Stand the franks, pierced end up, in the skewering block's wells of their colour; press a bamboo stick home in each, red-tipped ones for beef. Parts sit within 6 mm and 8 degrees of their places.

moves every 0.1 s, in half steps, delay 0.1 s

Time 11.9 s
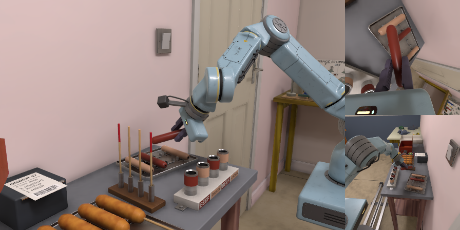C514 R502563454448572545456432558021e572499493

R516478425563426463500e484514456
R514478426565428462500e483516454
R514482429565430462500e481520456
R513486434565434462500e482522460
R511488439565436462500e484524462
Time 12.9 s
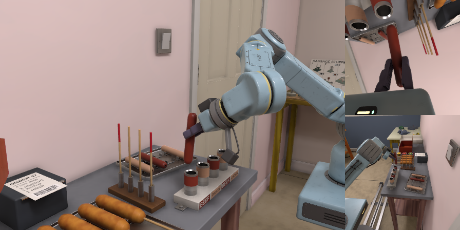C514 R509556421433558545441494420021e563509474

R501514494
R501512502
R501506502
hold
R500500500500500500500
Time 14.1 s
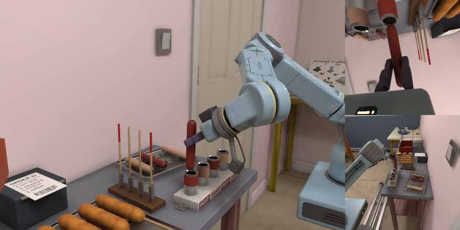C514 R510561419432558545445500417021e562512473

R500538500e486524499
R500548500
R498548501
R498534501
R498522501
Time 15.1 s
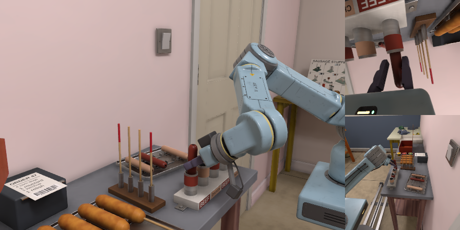C514 R510574419432558545445500417031e558518472

hold
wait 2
R503494495
R507486489
R513472484e509486490
R516460484498502501500e514478489
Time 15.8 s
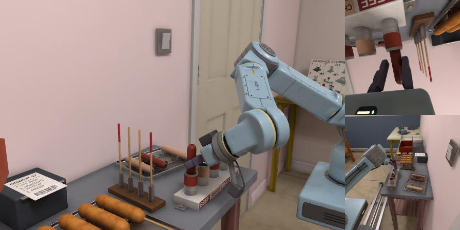C514 R511571417432558545445500417031e560516471

R518452487487514506500e522466489
R519452492470526514500
R518460509458538522500
R514468530449550527500e534450516
R508478548443558532500e533452530
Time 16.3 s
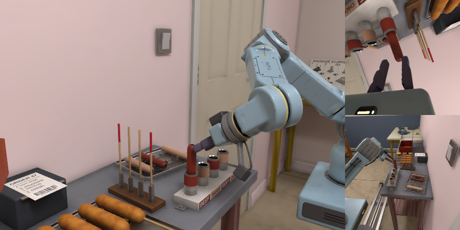C514 R515560417435561546429474435031e568504471

R503488560438562535500e533454540
R499498574434568536500e531458550
R495506582434570536500e530466555
R492516590435572538500e529470559
R490522594437572537500e527474561
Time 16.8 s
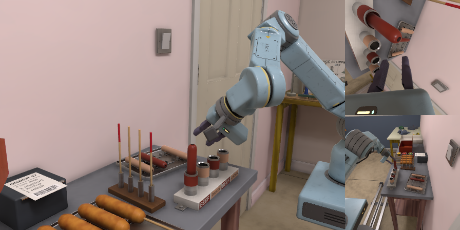C514 R515559438443569546432430521031e576494484

R486526600437574537500e526478559
R485528601438574535500e524484558
R486532600441576536500e522490555
R485534598444578533500e518494550
R485536595446580532500e514498545
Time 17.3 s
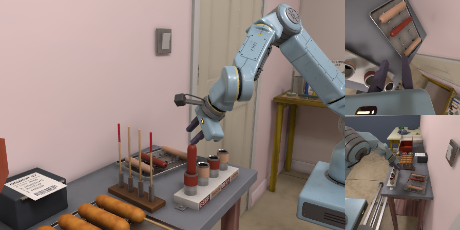C514 R511567465452576543497449586031e582490499

R487536591449578532500e510500541
R488536586456574531500e507502536
R487534576461568528500e504506530
R490530560467556522500e501508523
R494528546476544518500e497508518
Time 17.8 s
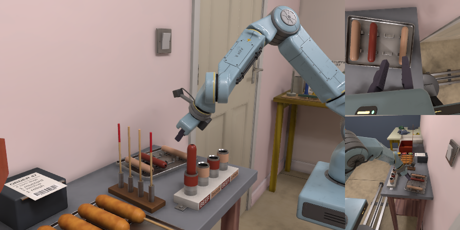C514 R508576485458581541558490580031e584491508

R498524525488526510500
R498518507
R499510498500500500500
R500506500
hold
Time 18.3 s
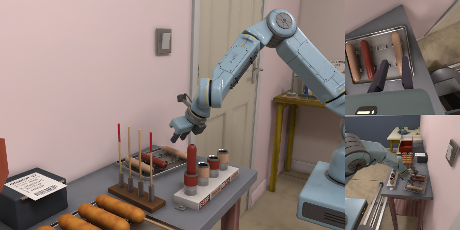C514 R507581490460582541571500570031e582493509

hold
hold
R498518501
R497538503
R495550504
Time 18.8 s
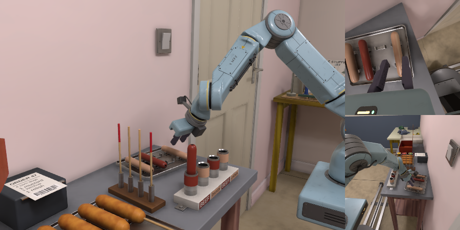C514 R507585490460582541571500570031e580494509

R496548501
R495536497e478524505
R495522497498500501487
R496510498
R499504498500500500500
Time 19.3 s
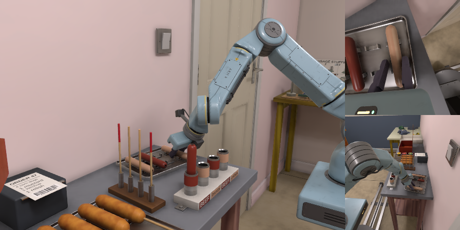C514 R505593490460582540571500570022e575500510

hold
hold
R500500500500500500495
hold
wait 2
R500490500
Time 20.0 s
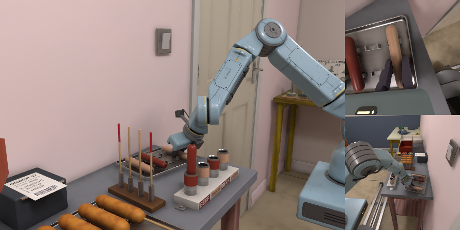C514 R505593490460582540571500570021e575500509

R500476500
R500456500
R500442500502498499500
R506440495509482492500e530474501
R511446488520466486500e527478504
